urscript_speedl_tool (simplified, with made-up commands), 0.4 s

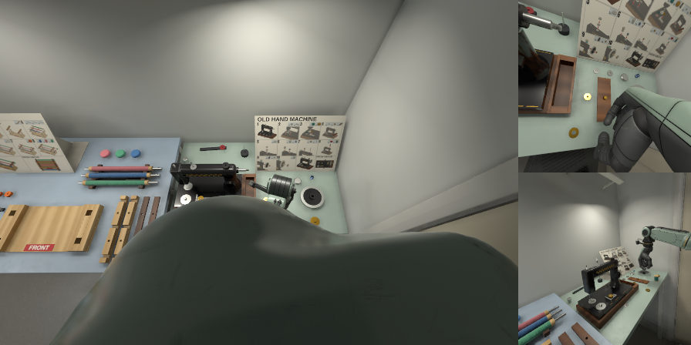R 54 849 262, -25 87 -42, 49 48 72, 6, tips 22 38 128, 24 75 131, 8 53 89, -13 48 79. Base. Camera 982, 0 88 47, 100 0 0

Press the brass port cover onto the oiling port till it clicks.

speedl(in_tool([-0.177, 0.106, -0.008, -0.31, -0.04, -0.47]), a=5)
rq_move(242)
set_thumb([0.000, 0.000, 0.000])
set_index([0.000, 0.000, 0.000])
set_middle([0.000, 0.000, 0.000])
set_ring([0.000, 0.000, 0.000])
set_base([0.000, 0.000, 0.000])
